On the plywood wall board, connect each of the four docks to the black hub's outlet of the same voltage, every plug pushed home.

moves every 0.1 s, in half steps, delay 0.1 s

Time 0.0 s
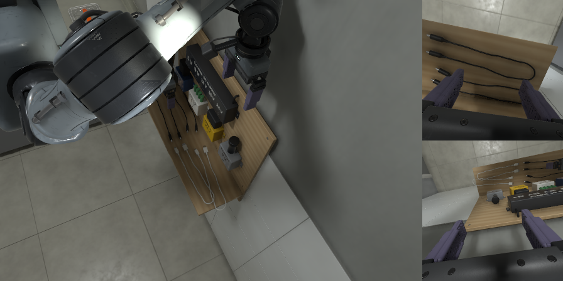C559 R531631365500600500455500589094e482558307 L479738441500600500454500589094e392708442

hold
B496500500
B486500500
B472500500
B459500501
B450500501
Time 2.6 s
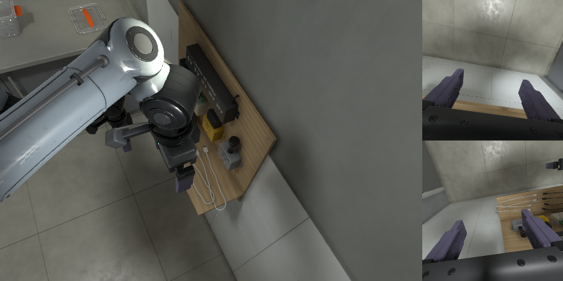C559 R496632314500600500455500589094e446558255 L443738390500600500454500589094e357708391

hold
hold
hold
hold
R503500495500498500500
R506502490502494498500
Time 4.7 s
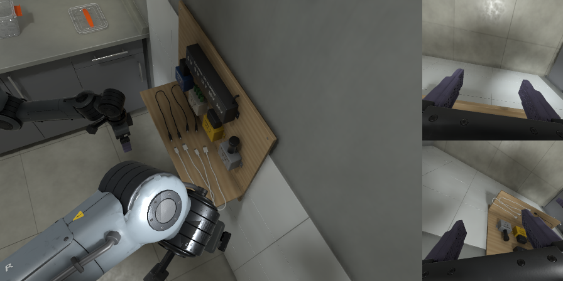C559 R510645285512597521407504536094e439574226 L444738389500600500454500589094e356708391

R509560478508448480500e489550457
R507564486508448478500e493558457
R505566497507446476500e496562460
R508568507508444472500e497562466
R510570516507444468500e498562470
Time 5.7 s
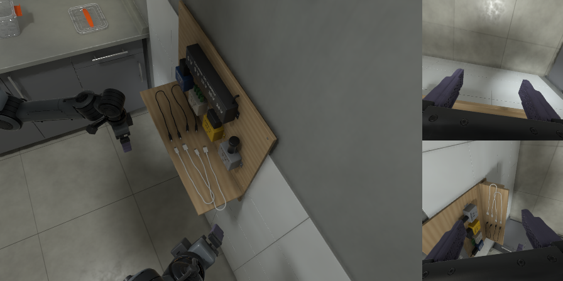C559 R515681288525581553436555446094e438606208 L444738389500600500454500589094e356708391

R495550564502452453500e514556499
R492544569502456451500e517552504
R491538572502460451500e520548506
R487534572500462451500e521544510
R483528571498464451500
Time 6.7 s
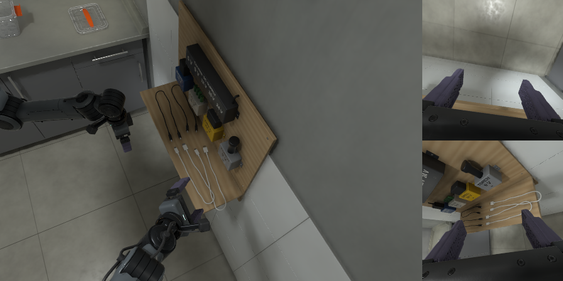C559 R507701327537553576551556435094e450633214 L444738389500600500454500589094e356708391

R476510548492478463500e525516521
R474510542490482465500e523514520
R475508538491484467500e521514520
R479506533491484469500e521510522
R482506529492486473500e518508519
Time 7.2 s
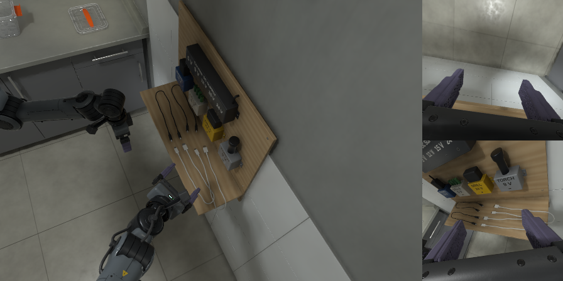C559 R502703339540547579576531443094e455636219 L444738389500600500454500589094e356708391

R485506524491488475500e518504517
R484506520491490477500
R487502515494492481500
R488504511495492485500
R492502510496494489500e510498510
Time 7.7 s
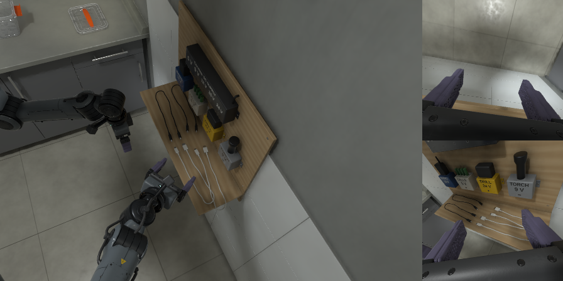C559 R497704345542544579586508450094e459638223 L444738389500600500454500589094e356708391

R493502508496496493500
R497500505497498495500
hold
hold
hold
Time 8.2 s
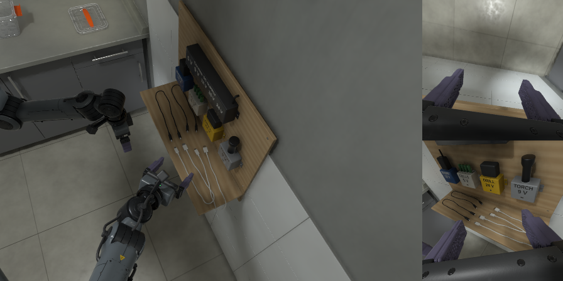C559 R496705347542544579588500453094e461638224 L444738389500600500454500589094e356708391

hold
L507496505503506497500
L519492510506514490500
L532486516511524485500e507500531
L543478519516534480500e511498549
L554470523521544475500e511494559
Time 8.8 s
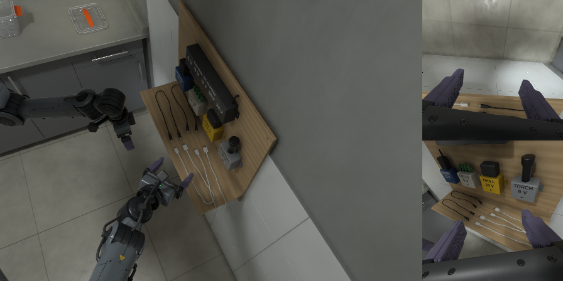C559 R496705347542544579588500453094e461638224 L449736392508599506467497594094e357708394

L561464526527554474500e512488567
L565460527535562472500e515484579
L565454527541570471500e513478587
L562450523547576473500e512470596
L560448522554580476500
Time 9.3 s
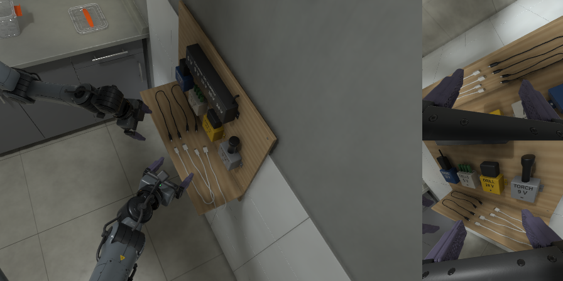C559 R496705347542544579588500453094e461638224 L466725399542588522520468593094e361704414

L554450521560584477500e508452605
L541454520565586480500e500442606
L527462523570584485500e494432604
L516468525575582488500e488424599
L504476530576578490500e479418594
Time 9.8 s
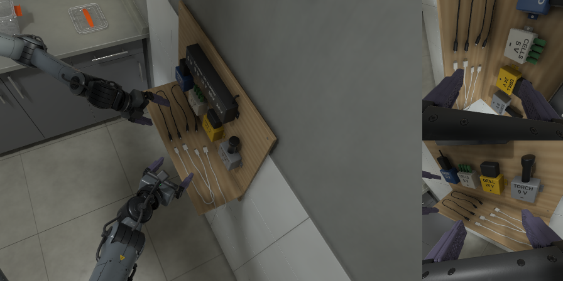C559 R496705347542544579588500453094e461638224 L477712404575563521560422520094e363689443

L489482535576574492500
L478488542574570494500
L469492546571564497500e457412567
L460494550567558498500e453412557
L456494552563552497500e446420544
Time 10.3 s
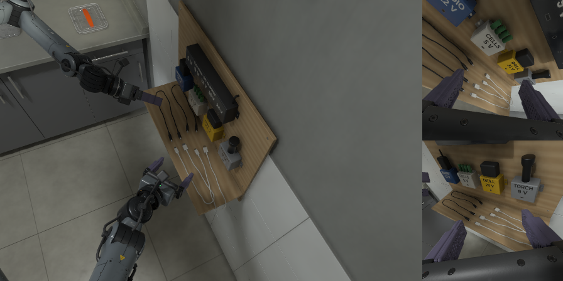C559 R496705347542544579588500453094e461638224 L472708415588548505537439430094e355666465

L452494551556546496500e444426533
L450492545548540496500e444434524
L452492541542534497500e447442518
L455492536536530496500e451450511
L460492531530524496500e454460506
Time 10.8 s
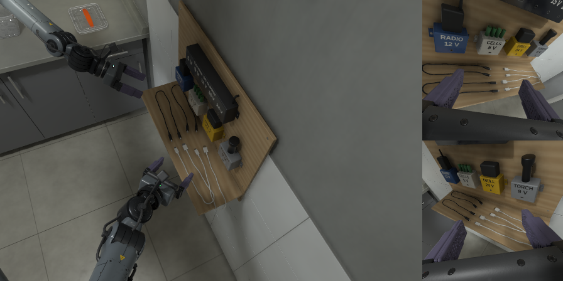C559 R496705347542544579588500453094e461638224 L459706428589545492502480402094e340646474

L465494526525518495500e462470502
L473494518520514496500e469478500
L482494512512510497500e478482501
L489498506506506499500
hold
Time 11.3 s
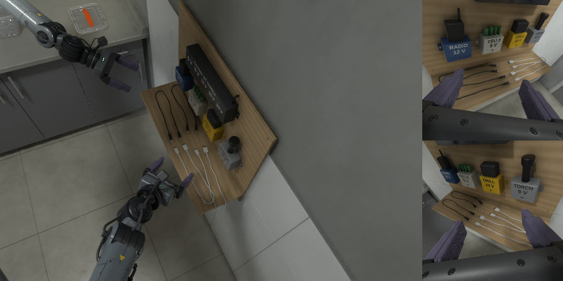C559 R496705347542544579588500453094e461638224 L451705434589544488487499401094e331638475

hold
hold
R509520514500492500460 L509514496500508500460
R518544529500484500460 L519530492500518500460
R527560541500478500460 L528542488500526502460
R531572549498474500500 L534552485502532502500
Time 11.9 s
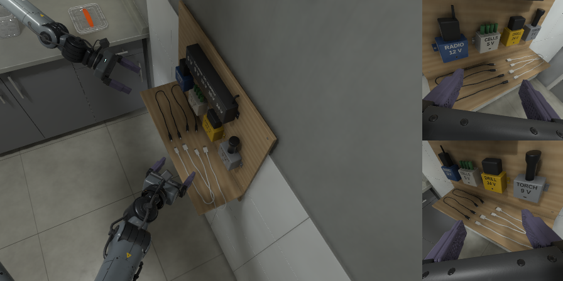C559 R498709350537544582591500459094e464640228 L453708433588544482480500402094e333639475

R534578552498472500500e543532577 L535556484502534502500
R534578552498472500460e540532583 L535556484500532502460
R533578550498474500460 L534556485500532502460
R531578549498474500474 L533558483500534502472
R531576549498474498500 L533556483500534502500
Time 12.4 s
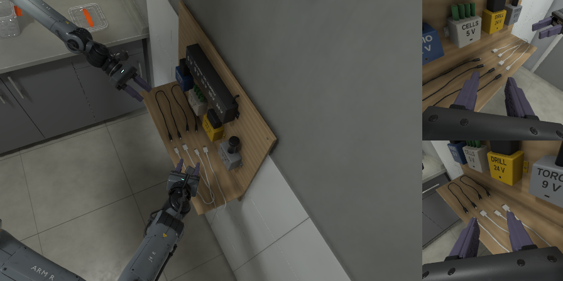C559 R507730364515545588599500483040e474650249 L463723429578545456451500413037e349646474

R532572546498474498500 L534556485500534500500
R526558537498480500500 L532558487502534502500
R520542524498486500500 L532558487502532502500
R510524510 L532554485500532502500
R504508501 L530552485500530502500
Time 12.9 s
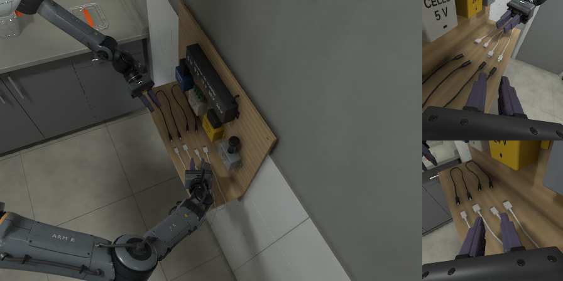C559 R514748375495546589600500505028e476662273 L472739425559546434425500433023e371654467

L524542489502524500500
L517530492502516500500
L508516498500508502500
hold
hold
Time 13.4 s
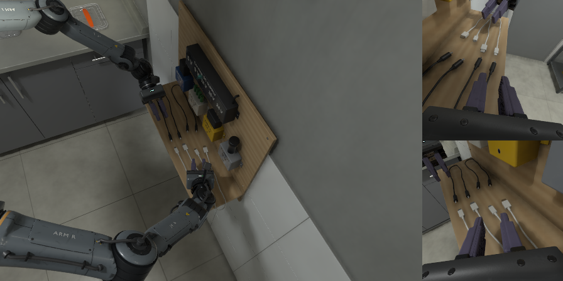C559 R515749375495546588600500505028e476662274 L477749422544547423414500450023e387661456

L500500500502500500500
L500500500
R501502504
R499508523500498500500
R495516542500494500500
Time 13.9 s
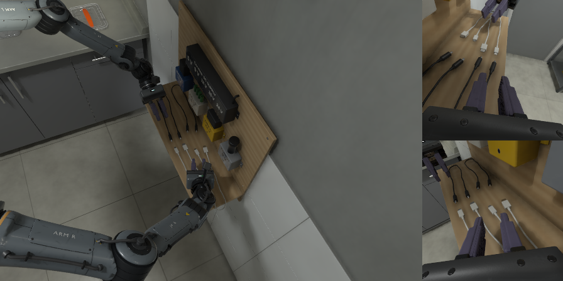C559 R515749376495546588600500505028e476663276 L477749422544547424414500450023e387661456

R495520554498494500500
R497522554498494500500
R497520544
R496518529500498498500
R498516519
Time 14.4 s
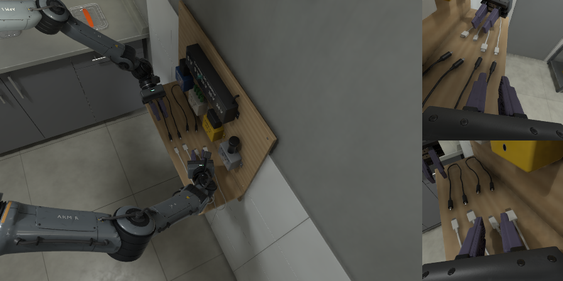C559 R514754388491547588599500510028e473668290 L477749422544547424414500450023e387661456

R499516513
R501516512
R500514510
R499510506
hold
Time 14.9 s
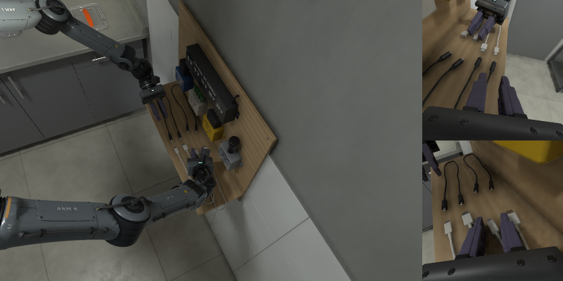C559 R514758392491547588599499511028e469673297 L477749422544547424414500450023e387661456

hold
hold
R498506502498500500471
hold
hold
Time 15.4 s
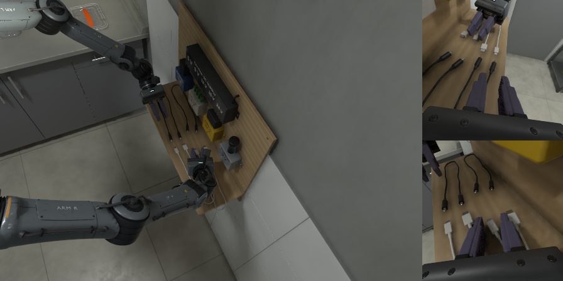C559 R514758392490547588599500511028e468673298 L477749422544547424414500450023e387661456

hold
hold
hold
hold
hold
R496504501
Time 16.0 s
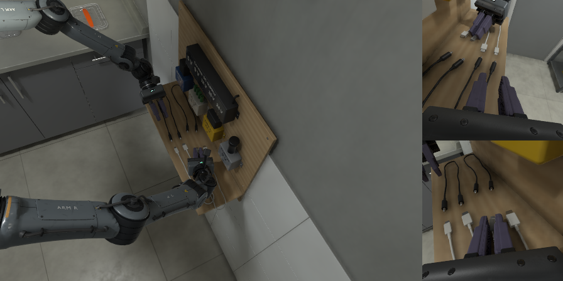C559 R514758392490547588599500511012e468673298 L477749422544547424414500450023e387661456

R499492494
R499476486
R498458482500492500500
R494446483500482500500
R484442483500474500500
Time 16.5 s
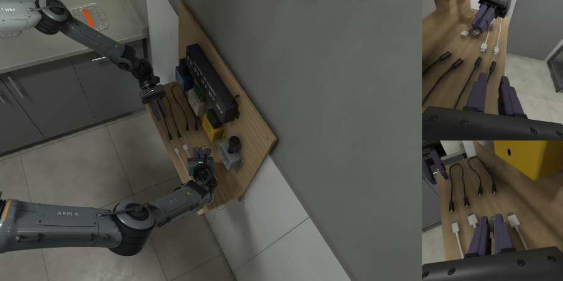C559 R513751389487548587599500515012e473668292 L477749422544547424414500450023e387661456

R475444479500468500500
R462464473500466500500
R451490472500468502500
R459514482500476502500
R476530495500486500500
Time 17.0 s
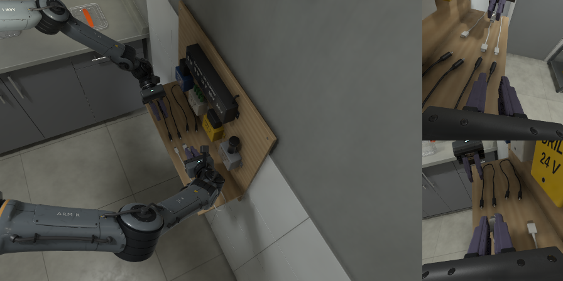C559 R504743383463547580591500542012e478657287 L477749422544547424414500450023e387661456

R491540506500494500500
R498546509
R500540508
R499530506
R501524504
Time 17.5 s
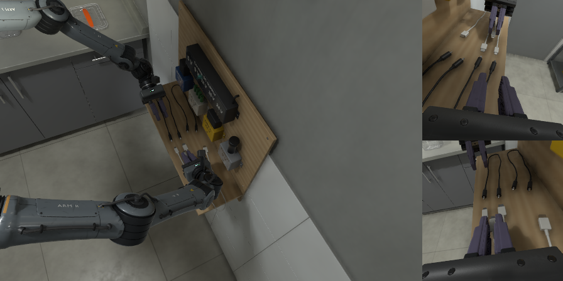C559 R502753384459547578589500546012e473666296 L477749422544547424414500450023e387661456

R500522502
R498514500
hold
hold
R502500500500500500510
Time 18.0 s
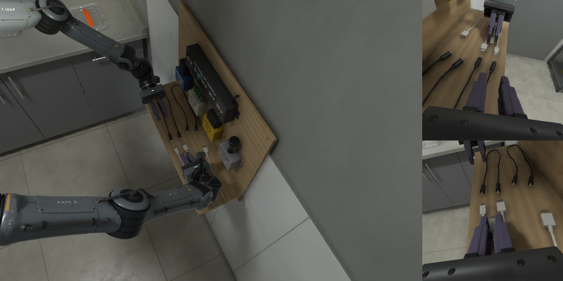C559 R502756385460547578589500546012e469671301 L477749422544547424414500450023e387661456

R500500500500500500508
hold
R500500500
R502498500
R503488493
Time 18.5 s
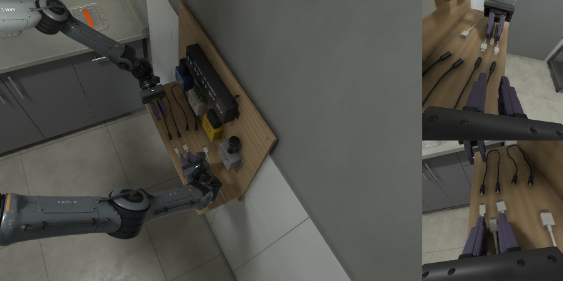C559 R502756385460547578589500546021e469671301 L477749422544547424414500450023e387661456

R505476487
R506472478
R498474474
R492478471
R490480472
